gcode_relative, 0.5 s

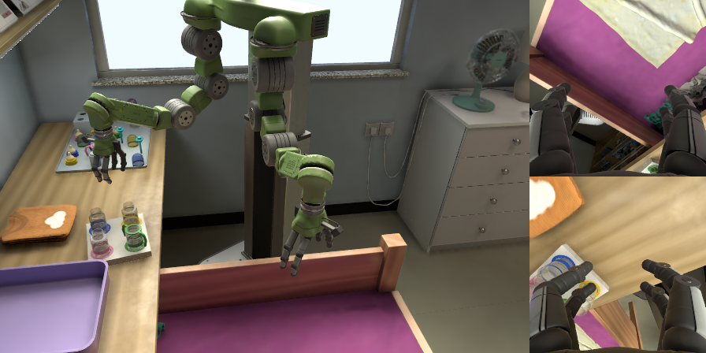R 485 -186 147, 0 1 -100, -82 -58 -1, 68, tips 18 -42 146, 18 42 146, -18 42 146, -18 -42 147. L 253 569 194, 0 0 -100, 99 13 0, 126, tips 18 74 147, 18 -74 147, -18 -74 147, -18 74 147. Base. Camera 889 1141 977, -54 -64 -54, -78 63 3

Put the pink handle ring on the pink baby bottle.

T1 G91 G1 X-23.0 Y-119.9 Z-13.2 A0.2 B-0.1 C6.8 S68.9
T2 G91 G1 X-0.2 Y-0.3 Z0.2
